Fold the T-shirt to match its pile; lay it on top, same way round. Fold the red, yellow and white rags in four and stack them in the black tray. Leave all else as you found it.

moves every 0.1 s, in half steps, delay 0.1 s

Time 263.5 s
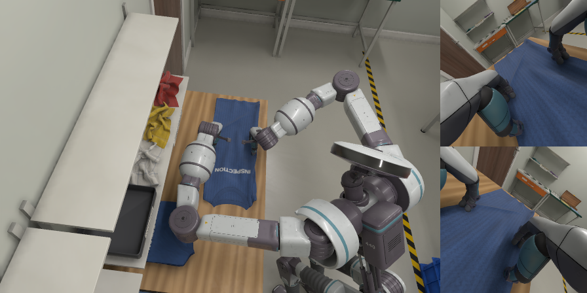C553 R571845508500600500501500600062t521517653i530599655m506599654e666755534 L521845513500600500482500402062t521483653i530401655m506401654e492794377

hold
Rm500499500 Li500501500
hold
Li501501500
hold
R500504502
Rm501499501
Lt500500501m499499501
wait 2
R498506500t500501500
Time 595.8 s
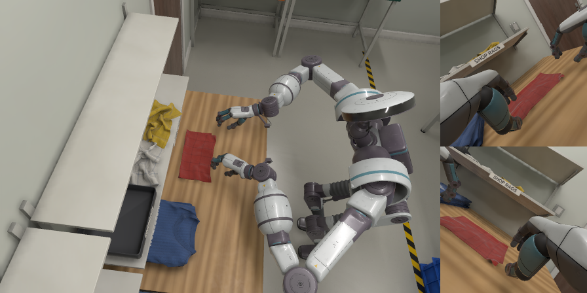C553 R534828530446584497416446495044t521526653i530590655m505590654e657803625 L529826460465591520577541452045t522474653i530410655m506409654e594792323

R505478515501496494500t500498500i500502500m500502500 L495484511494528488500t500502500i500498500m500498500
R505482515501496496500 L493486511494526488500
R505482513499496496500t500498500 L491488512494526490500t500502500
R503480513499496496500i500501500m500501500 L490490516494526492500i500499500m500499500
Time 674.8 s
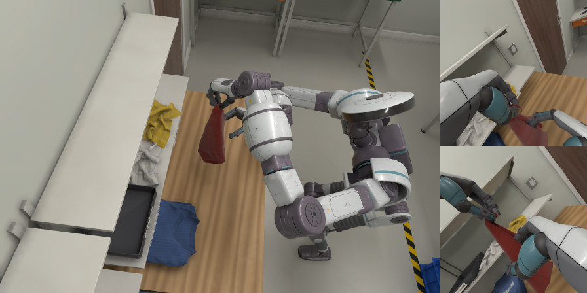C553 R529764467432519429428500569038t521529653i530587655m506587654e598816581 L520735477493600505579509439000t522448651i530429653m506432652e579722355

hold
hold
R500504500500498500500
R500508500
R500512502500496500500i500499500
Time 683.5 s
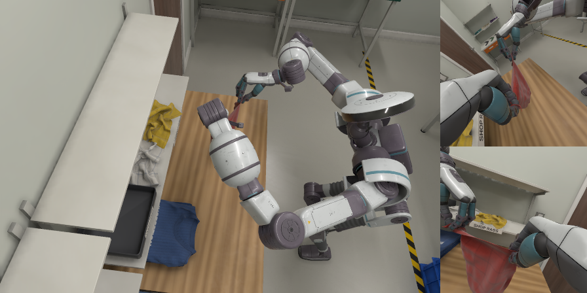C553 R545761511457588481412463528000t520550654i532563655m506562655e626764616 L520760459499600492486492401000t523447651i531429653m506427654e570748354

hold
hold
hold
hold
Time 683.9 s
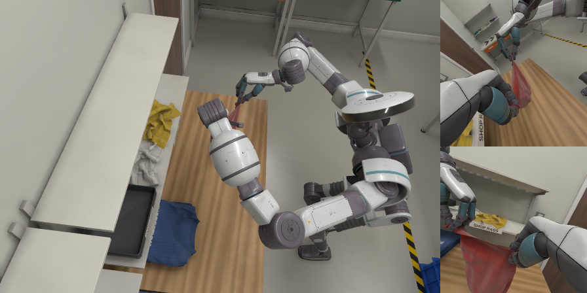C553 R545761511457588481412463528000t520550654i532563655m506562655e626764616 L520760459499600492486492401000t523447651i531429653m506427654e570748354

hold
hold
hold
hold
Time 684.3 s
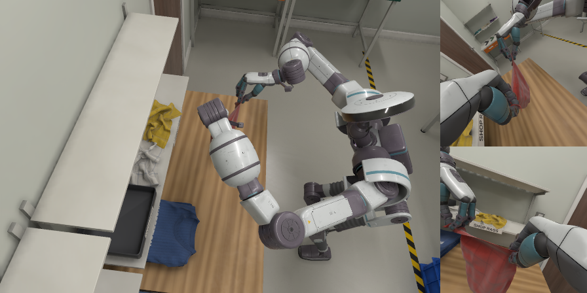C553 R545761511457588481412463528000t520550654i532563655m506562655e626764616 L520760459499600492486491401000t523447651i531429653m506427654e570748354

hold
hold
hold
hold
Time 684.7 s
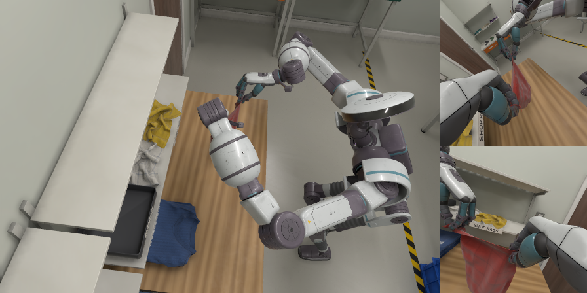C553 R545761511457588481412463528000t520550654i532563655m506562655e626764616 L520760459499600492486491401000t523447651i531429653m506427654e570747354

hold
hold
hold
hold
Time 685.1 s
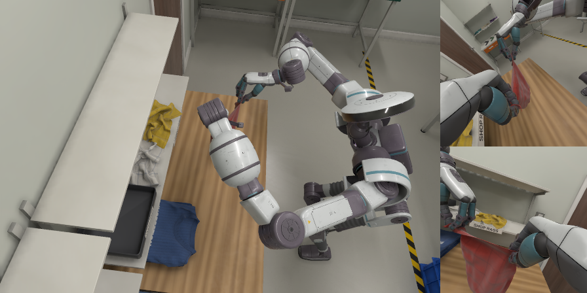C553 R545761511457588481412463528000t520550654i532563655m506562655e626764616 L520760459499600492486491401000t523447651i531429653m506427654e570747354

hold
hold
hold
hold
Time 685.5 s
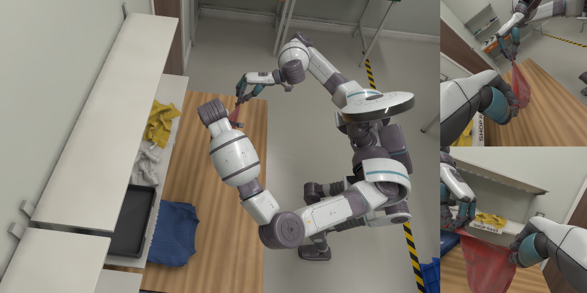C553 R545761511457588481412463528000t520550654i532563655m506562655e626764616 L520760459499600492486491401000t523447651i531429653m506427654e570747354

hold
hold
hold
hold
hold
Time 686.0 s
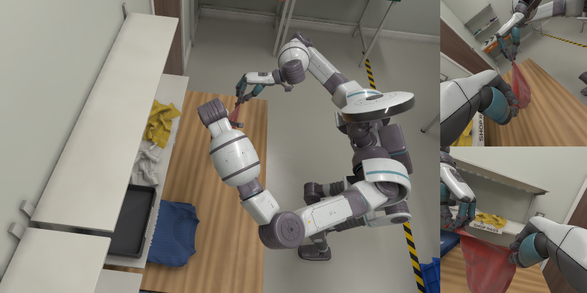C553 R545761511457588481412463528000t520550654i532563655m506562655e626764616 L520760459499600492486491401000t523447651i531429653m506427654e570747354

L497500497500494498500
L497500497499490494500
L497500497498484489500
L495500497499480485500
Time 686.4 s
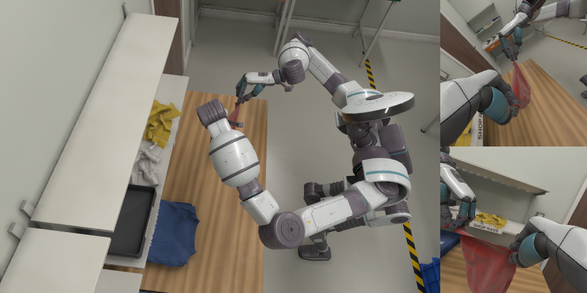C553 R546761510457588481412463528000t520550654i532563655m506562655e626764616 L520760459503600492489492401000t523447651i531429653m506427654e570748354

L495500497502476484500
L495500495502474482500e507496489
L493500494502472480500
L493498494504472480500
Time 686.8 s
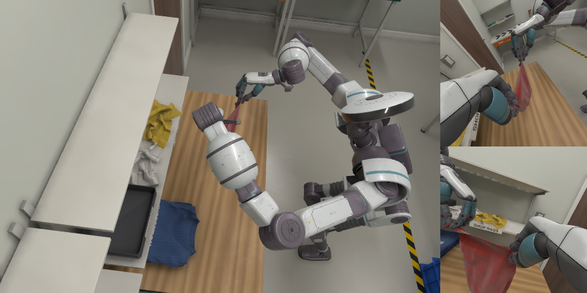C553 R545761510457588481412463528000t520550654i532563655m506562655e626764616 L520760459517598495505494400000t523447651i531429653m506427654e571748354

L494500492506472481500
L494500492506474481500
L495500493506474481500
L495500493508474481500
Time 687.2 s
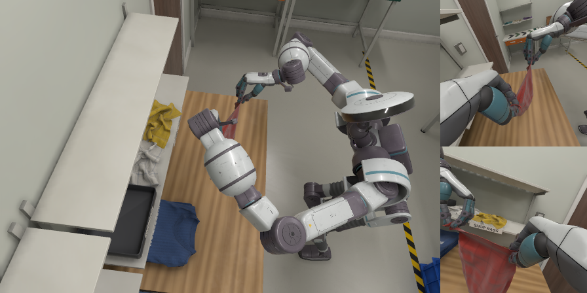C553 R545761510457588481412463528000t520550654i532563655m506562655e626764616 L520760458533594505525497403000t522447651i531429653m506427654e572750350

L495502493508474481500
L496502491508476481500e514510472
L496502491510476482500e514508472
L495500493510476482500
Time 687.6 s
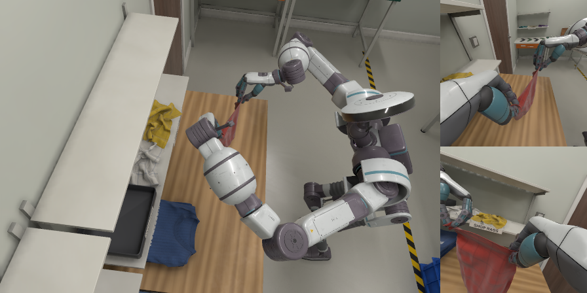C553 R545761511457588481412463528000t520550654i532563655m506562655e626764616 L520760458544588518540499408000t522447651i531429653m506427654e574753345

L495502493510476484500
L495502493510478484500
L496500491512478484500
L498500491512478484500
